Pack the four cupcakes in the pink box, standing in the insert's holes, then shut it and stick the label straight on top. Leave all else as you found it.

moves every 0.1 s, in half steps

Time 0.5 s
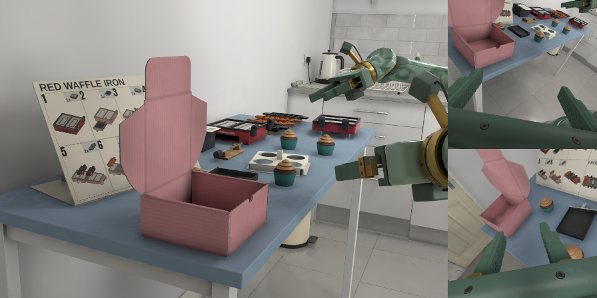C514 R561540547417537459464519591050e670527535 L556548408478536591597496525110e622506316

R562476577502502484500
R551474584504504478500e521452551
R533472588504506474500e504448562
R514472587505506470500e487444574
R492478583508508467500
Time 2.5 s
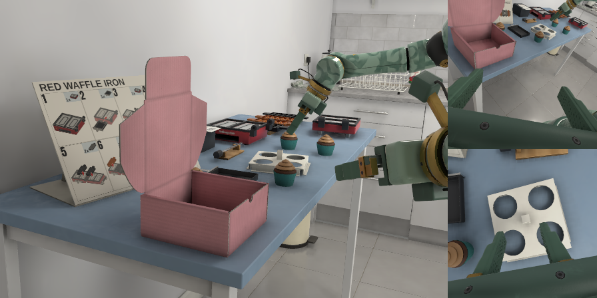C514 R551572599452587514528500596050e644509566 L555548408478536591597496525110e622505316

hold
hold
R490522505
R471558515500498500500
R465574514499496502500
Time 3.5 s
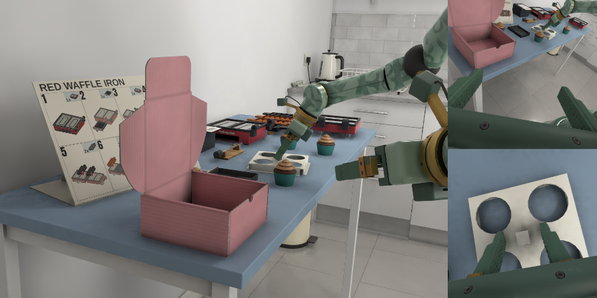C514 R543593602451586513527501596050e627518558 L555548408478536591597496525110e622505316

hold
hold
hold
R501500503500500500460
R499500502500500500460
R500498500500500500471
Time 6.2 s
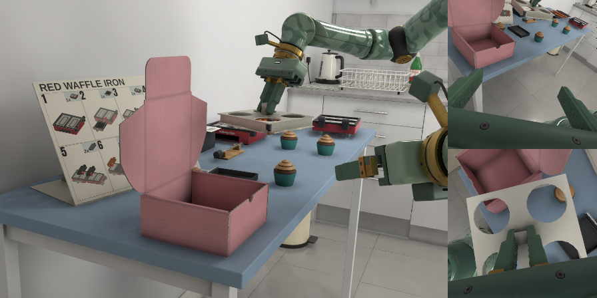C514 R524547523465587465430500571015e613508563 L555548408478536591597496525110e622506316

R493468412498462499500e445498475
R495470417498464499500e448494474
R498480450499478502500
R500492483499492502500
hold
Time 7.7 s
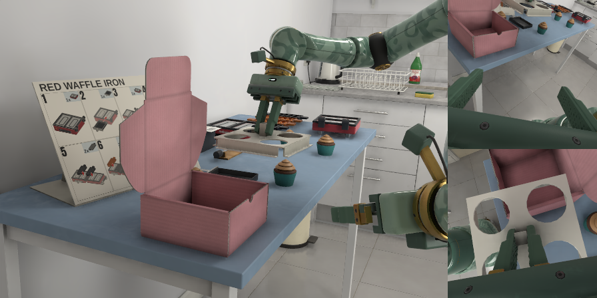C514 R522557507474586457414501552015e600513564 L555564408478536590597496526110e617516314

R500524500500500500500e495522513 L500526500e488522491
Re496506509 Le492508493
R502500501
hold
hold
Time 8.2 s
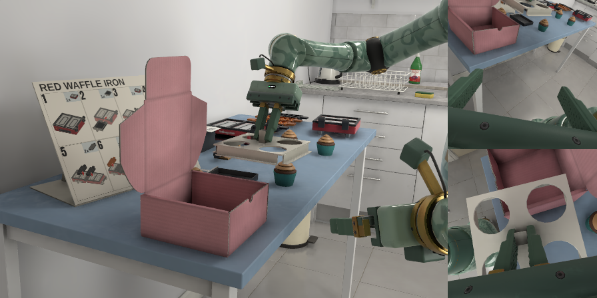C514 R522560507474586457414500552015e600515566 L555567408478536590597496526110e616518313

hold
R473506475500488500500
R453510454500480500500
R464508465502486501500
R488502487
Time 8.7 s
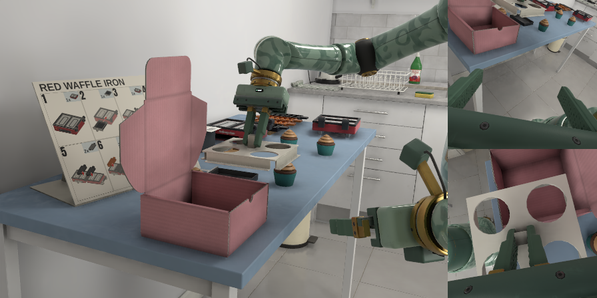C514 R516562500479587455410501543015e591517559 L555568408478536590597496526110e616518313

hold
R503498503499500502500
hold
R496500494501500498500
R475502471503498493500
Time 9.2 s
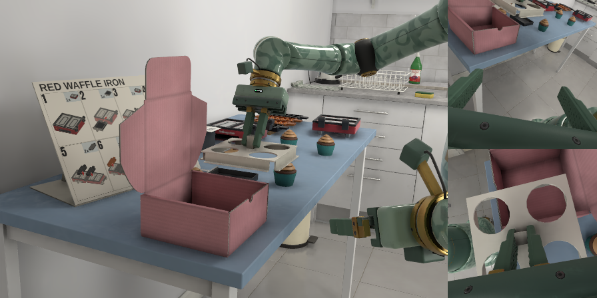C514 R515562500479587455410500543015e591517559 L555567408478536590597496526110e616518313

R452504445508498486500
R443506431509498482500
R441504430508500484500
R444502434508500484500
R446504439508500484500
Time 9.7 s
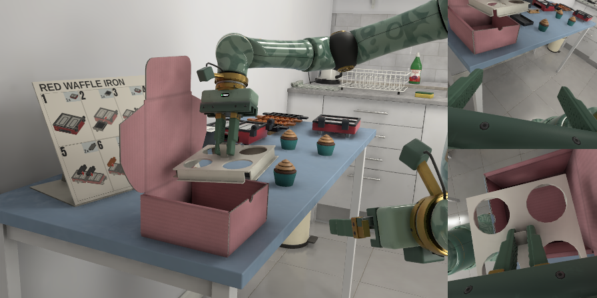C514 R500563484494591460410513542015e569512536 L555568408477536590597496526110e616518313

R464512460
R483522487
R495528502
R497526503500500500500
R490518498
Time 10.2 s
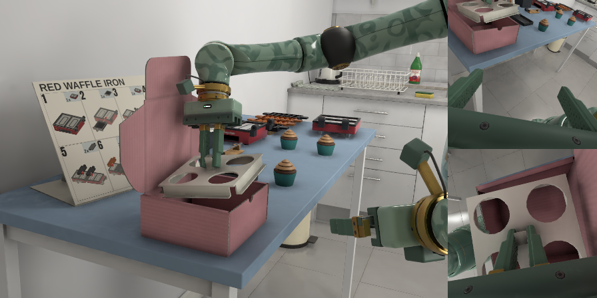C514 R495569479498592462411516542015e564511523 L555567409478536590597496526110e616518313

R484512492
R483510494
R485512494
R493520497499502504500
R500530500498502506500
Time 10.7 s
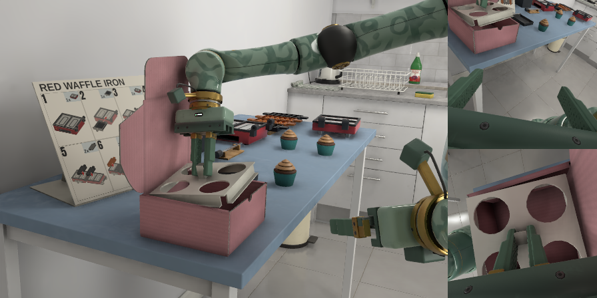C514 R491573477497592461411515542015e562510515 L555567408478536590597496526110e616518313

R503536503498500506500
R504538501498500506500
R504538500495502513500
R506540500493502519500
R509540505491500522500
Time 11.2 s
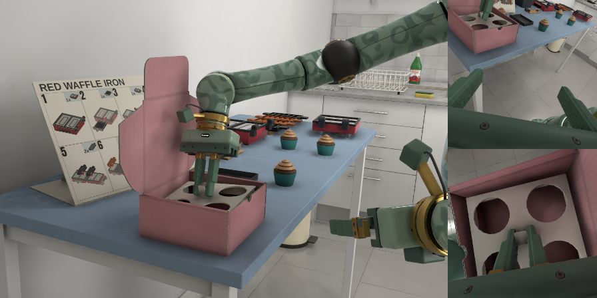C514 R492584478488590459410507543015e566519520 L555568408478536590597496526110e616518313

R509540505490502520500
R506530502493502512500
R503522499
R500518500
R502516501
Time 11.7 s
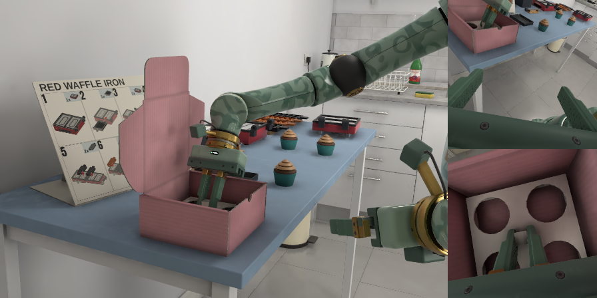C514 R493592478479587455410500543015e571526523 L555567408478536590597496526110e616518313

R502510501
R501504498500500500521
hold
R500500500
hold
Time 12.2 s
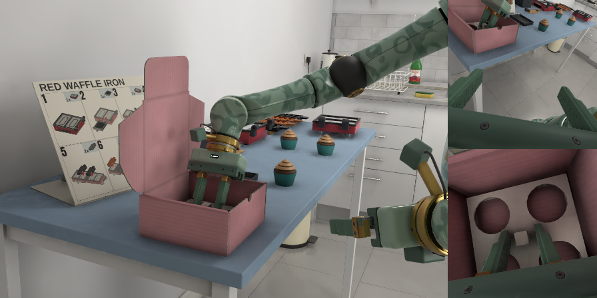C514 R493593478479587455410500543036e571526522 L555567408478536590597496526110e616518313

hold
hold
R502454501 L480470512506494502500
R502410501e502478546 L460440525510488506500
R501394503500504500500 L456430532510486506500
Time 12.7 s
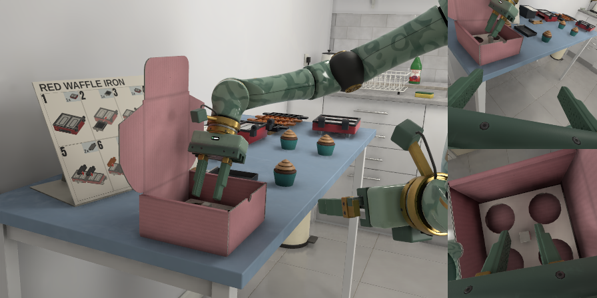C514 R493581478478587455410500544036e572524528 L550559412472531591595497531110e614518313

R503400499498508499500 L454430530510486506500
R516418491496520499500 L453430527512486507500
R533442487497530497500 L455432528512486507500
R546452492497532497500 L457434528510486506500
R556458498497530497500 L461438528510488506500
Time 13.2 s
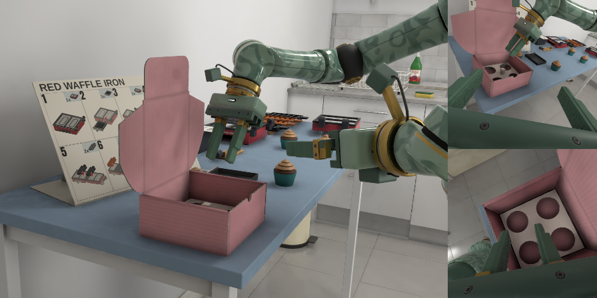C514 R501563476469586459422502563036e575520539 L537541420459520589590498543110e602515313

R569456509498526495500 L472456517509490505500
R578450521497522492500 L489480506
R584446532497518492500
R586448539499514491500
R563464532501510492500
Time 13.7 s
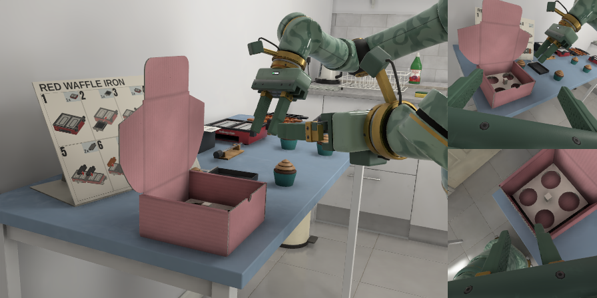C514 R522550483467587463436508576036e586517555 L535537422455517588589498546110e596510313

R527484514
R506496502
hold
R500500500500498500540
R489508524500502504540e512510507 L502500501486506525500
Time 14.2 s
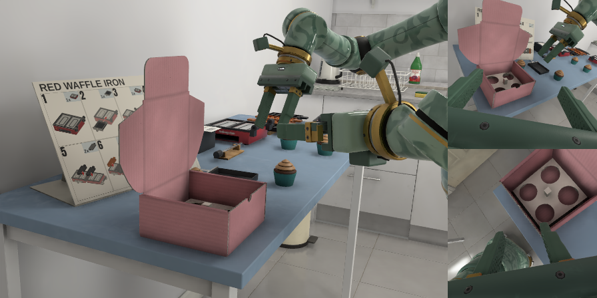C514 R523549484467587464436508577066e588515557 L535537422455517588589501545110e596511313

R470524557501506509534 L502500501465512564500
R457536578500506511500 L500500500454516587500
R457540584500504511500 L500498500450518592500
R460542583500504511500 L500500500450518592500e490486498
R458544580501504509500 L500498500450518592500
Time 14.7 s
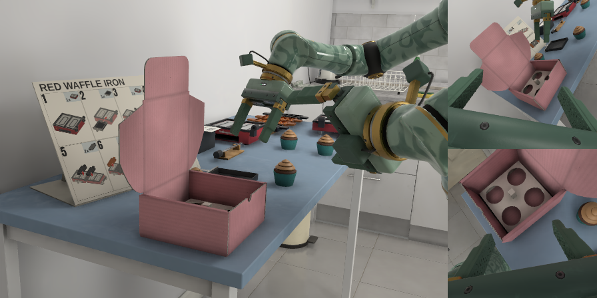C514 R513559506458584466439502579085e596518562 L535537422455517588557581514110e594508313

R453542578500502506500 L500498500450518592500e492488499
R447536576500500506500 L502500501450518592500
R442532574498500506500 L502500501450518592500e492490499
R435528569 L500500500450518592500
R430530561499502504500 L500498500449518594500
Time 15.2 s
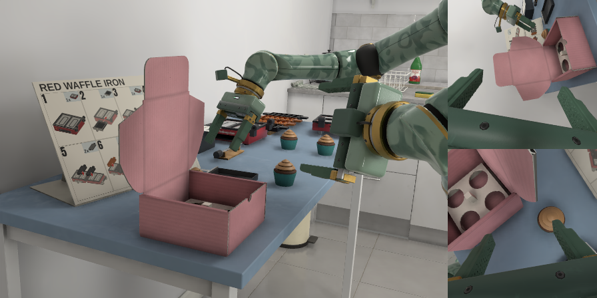C514 R497568527455582465439501580085e594520560 L535537422455517588471590468110e592506312

R426536553 L500500500450518592500e494492500
R447530538499500504500 L502500501461514569500
R477512515 L500498500482506530500
hold
hold
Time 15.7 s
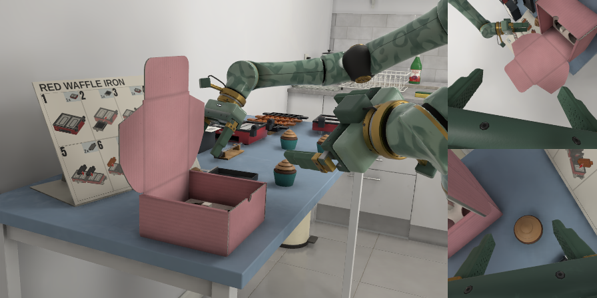C514 R489573533453581464439500580085e586520553 L535537422455518588436563455110e591505312

hold
hold
R490536498500500500484
R481572495
R480578490
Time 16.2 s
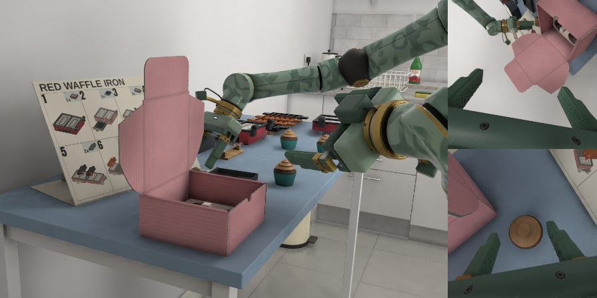C514 R486583533453581464439501579069e583522548 L535537422455518588437563455110e591505312

R485564490
R492548493
R495536496
R496518499
hold
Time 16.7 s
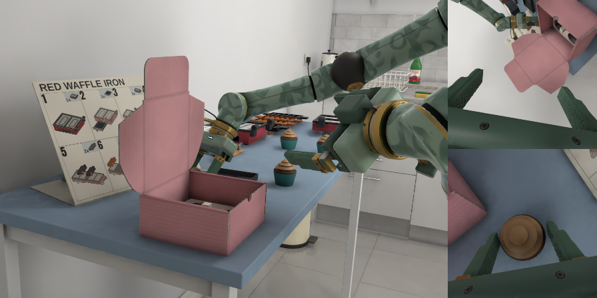C514 R484593531453581464439501580069e576524537 L535537422455518588437563455110e591504312

hold
R500500500502500501490
hold
hold
hold
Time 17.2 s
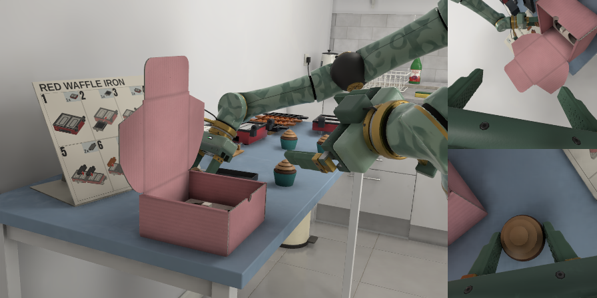C514 R484593531453581465439500580060e576524537 L535537422455518588437563455110e591505312

R502498501500500500495
hold
hold
hold
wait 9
R503498499
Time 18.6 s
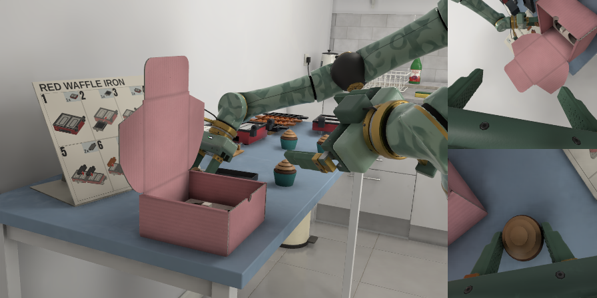C514 R484593531453581465439500580055e576524537 L535537422455518588437563455110e591505312

hold
R502498501
hold
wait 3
R500498500500502500500
hold
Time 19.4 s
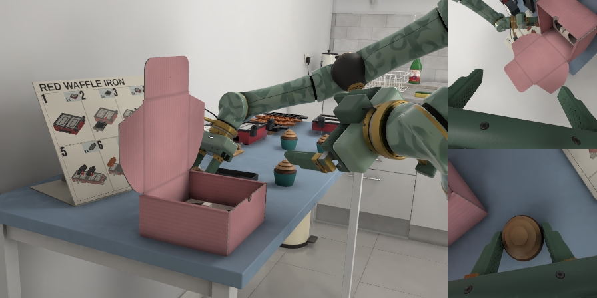C514 R484593531453581465440500580055e577525538 L535537422455518588437563455110e591505312

hold
hold
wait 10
R502500501498498499500
hold
R501498498500500500500
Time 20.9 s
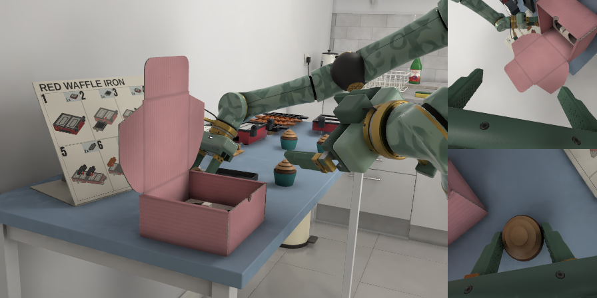C514 R484593531453581464439501580055e576524537 L535537422455518588437563455110e591505312

hold
hold
hold
R509464505500504500500 L500500500485506528500
R518430509500508500500 L500500500470512557500
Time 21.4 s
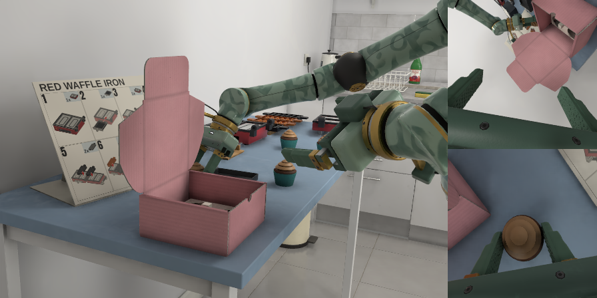C514 R485588532452581466441500581055e579524541 L535537422456517588427550453110e591505312

R545428506501512498500 L504498501463514569500
R574446496499516497500 L502498501461514573500
R579454472497516497500 L501500498459514574500e493492502
R559450441495514496500 L501500498457514578500
R526450416497510497500 L501498498457516580500
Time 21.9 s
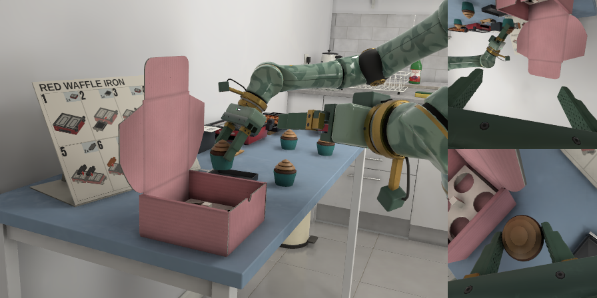C514 R500573523450581471453502588055e597522560 L535537422455518588412472461110e590504312

R501454402498508499500 L499500497457516580500
R482460397498506499500 L501500498457516580500
R470466401498506499500 L500500500457516580500
R461474400500508500500 L500498500457516580500
R456482402501508503500 L500498500457516578500
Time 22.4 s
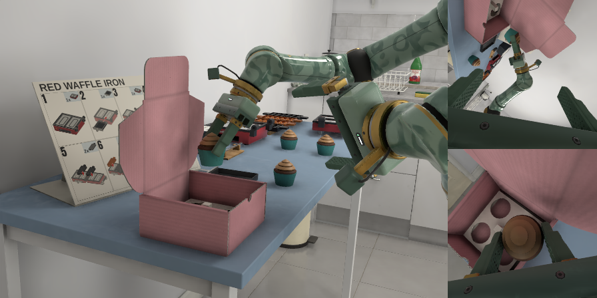C514 R492565496448581474459503591055e585523549 L535537422456518588458409497110e590503312

R454492403503508503500 L502500501457516580500
R450502406504512501500e440490415 L502500501457516580500
R461506429503512503500e453482433 L502498501468512563500
R482502468 L501498498485506528500
hold
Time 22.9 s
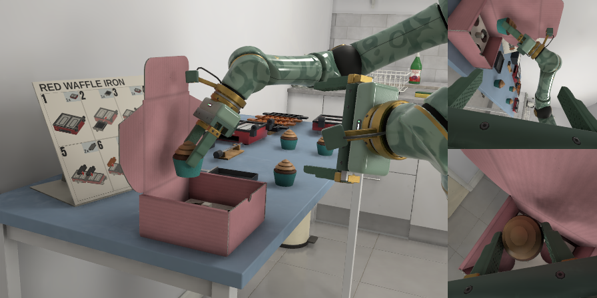C514 R482565479445581480467500594055e572520532 L535537421455518588509403524110e590502312

hold
hold
L500500500
hold
hold
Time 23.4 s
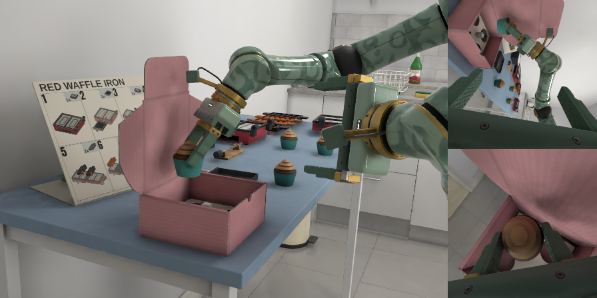C514 R483565479444581480466500594055e572521532 L535537422455518588509403524110e590503312

R484532481e485498471
R467566464e479506438
R475582471
R494582489
R502574501
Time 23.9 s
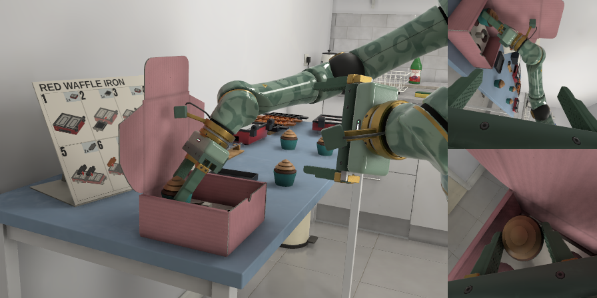C514 R477584474445581480466500594055e569524520 L535537422455518588509403524110e590503312

R503560503
R502546501
R503534499
R502518501
R502504501500500500514
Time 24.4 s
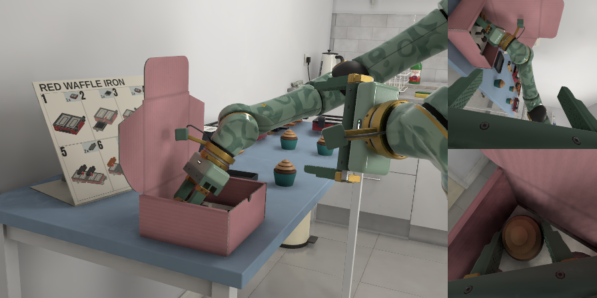C514 R478593474444581480466500594056e571528515 L535537422455518588509403524110e590503312

hold
hold
hold
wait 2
R499462502 L483502494487508501500
R499422502 L464506488471514502500
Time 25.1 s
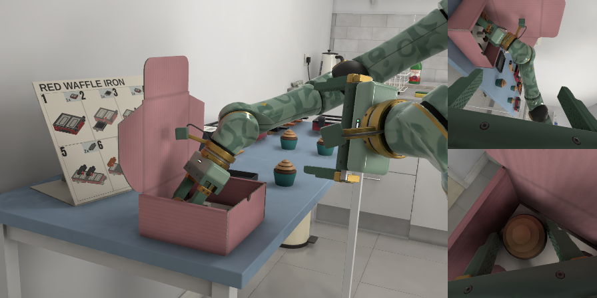C514 R478590474444581480466500594069e571527517 L534537421457521588510404528110e589502312

R499406502 L458506486467514502500
R506410500501498498500 L460506487467514502500
R534424496505492491500 L461510489466514504500
R565446493508488486500 L459512495467514507500
R585468490508486484500 L460516504467512507500
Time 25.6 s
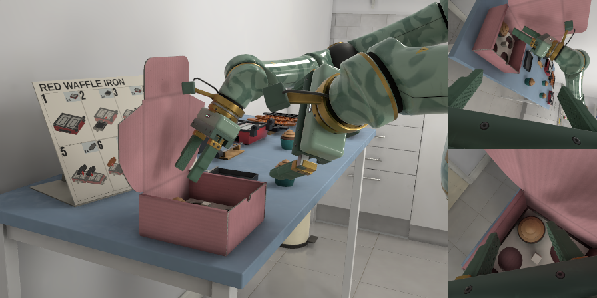C514 R485569473449584480462499593069e569518529 L522540419468546583520418553110e582501316

R595482487508486484500 L462520511467512509500
R596492485506484483500 L462524520466510511500e446504535
R591496486505482482500 L463528529468510511500
R559498491501486485500 L465534540467510513500
R522500498 L466538549467510513500
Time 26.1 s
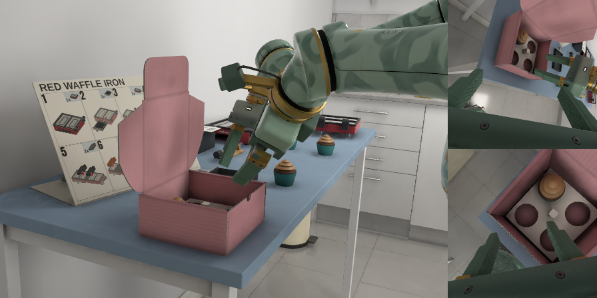C514 R507567469464591478450501586069e571515537 L512548426470566569535440572110e567504327

L467542558468510516500
L473542560473510515500
L485526539483506511500
L497508514
hold
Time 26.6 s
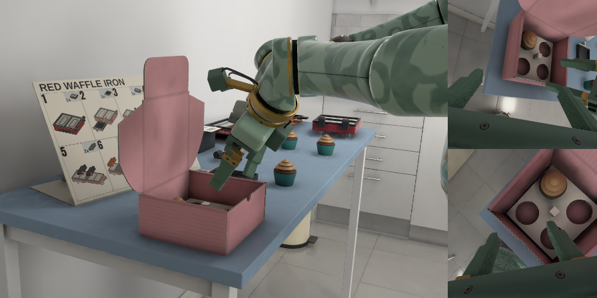C514 R507567469465591478449502586069e571515537 L506556438467575557546460579110e556508341

hold
hold
hold
hold
L504500501
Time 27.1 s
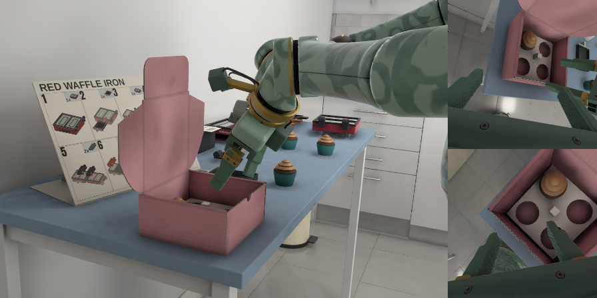C514 R507567469465591478449502586069e571515537 L506556438467575557546460579110e556508341

hold
hold
hold
B501498497
B503492490
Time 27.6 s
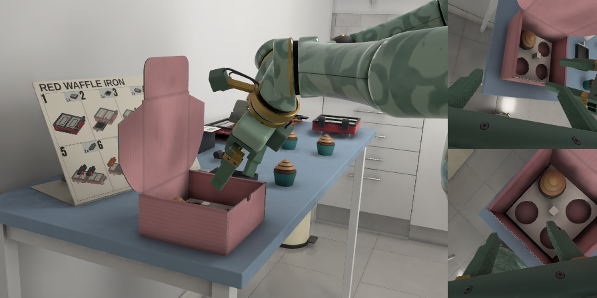C514 R507567470465591478450501587069e571515538 L507556439468575558546459579110e556509342

B506484480
B509475469
B512467458
L500498504 B515459449
B516452440
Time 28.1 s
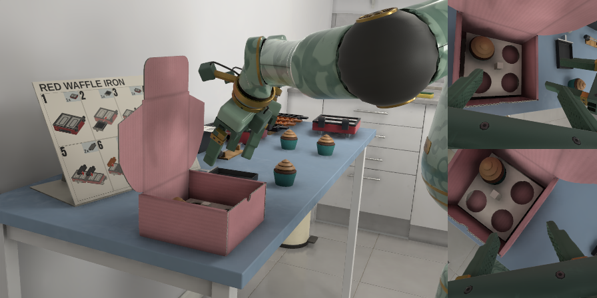C514 R510567508462591484464501593069e582515561 L504556477477575562557459571110e540509369

B517447434
B519444429
B520440425
B520438423
B520437423
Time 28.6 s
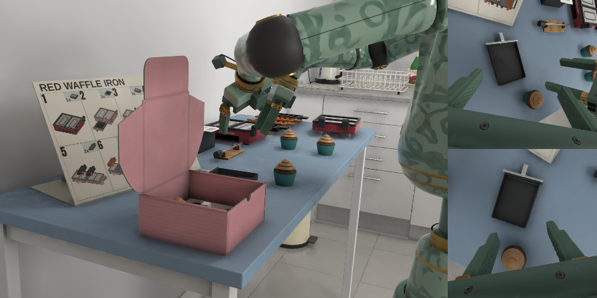C514 R529567574459591495491502600069e613515604 L516556546495575566575459552110e521508431

B520438424
B520440425
B519445430
B517449436
B515454443
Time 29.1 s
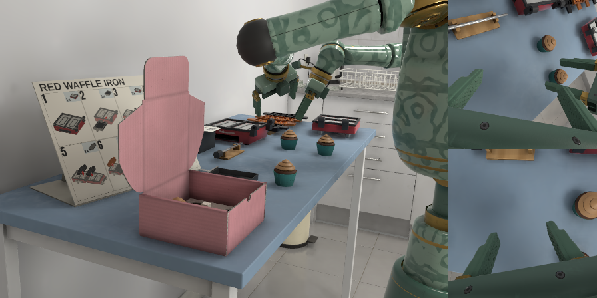C514 R564567629459591505517502598069e654515637 L544556606512575565586460531110e519508495

B514461452
B511470462
B508478472
B505487483
B502494493
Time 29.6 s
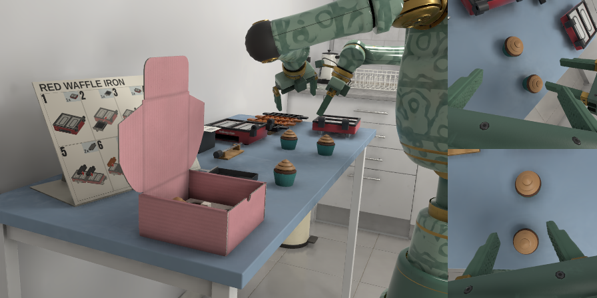C514 R584567650460591510528502596069e677515649 L561556628519575563589460521110e524508525

hold
hold
hold
hold
hold
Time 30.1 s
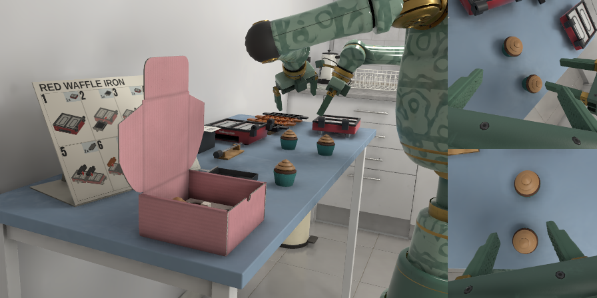C514 R584567649460591510528502596069e677515649 L561556628519575563589460521110e524508526

R501498498
hold
hold
hold
R517512489501492503516 L475506527498498512500
R533524481503484508500 L450514553497496525500
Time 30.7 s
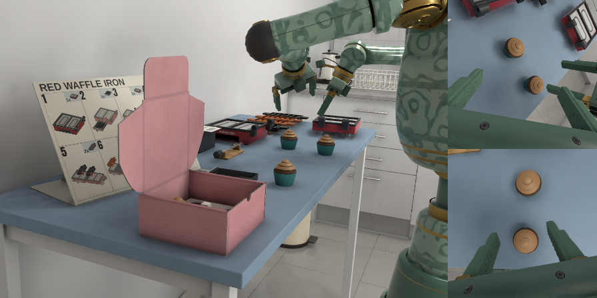C514 R585568648459591510526501597069e679516649 L558557630516576563590463522110e525508528

R541530483503482508500 L448518568496496526500
R538528485503482508500 L458518565495496524500
R524516488 L475512542498498516500
R508504495499496502500 L491502514
hold
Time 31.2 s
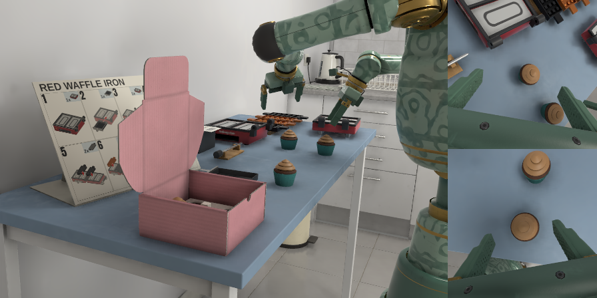C514 R592573645453588507514500599085e689520649 L550560644502579561595479524110e529509540

hold
L500500500
hold
hold
hold
hold
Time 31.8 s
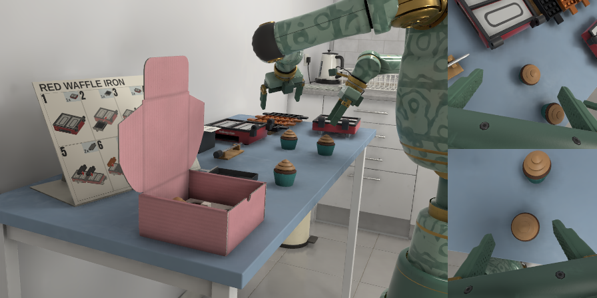C514 R592573645453588506514500599085e689520649 L549560643502579561595479524110e529509540

R494538500500500500484
R487574499
R487576499
R489564500
R492550499
